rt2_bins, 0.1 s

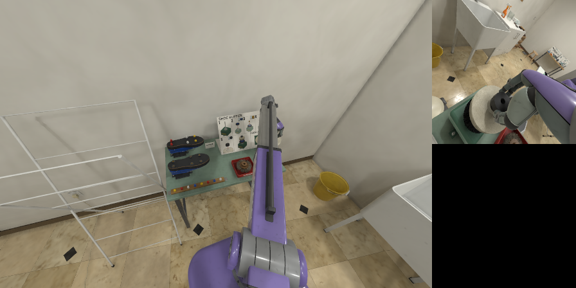R 606 -477 240, 1 -1 -100, -96 -28 -1, 35, tips 14 20 122, 24 71 123, 6 70 123, -8 29 64, -17 31 56. Base. Camera 33 144 881, 67 -23 -70, -33 -95 0

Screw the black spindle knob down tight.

0 128 128 128 129 129 129 156 128 128 128 128 128 128 128 128 128 128 128 128 128 128 128 128 128 128
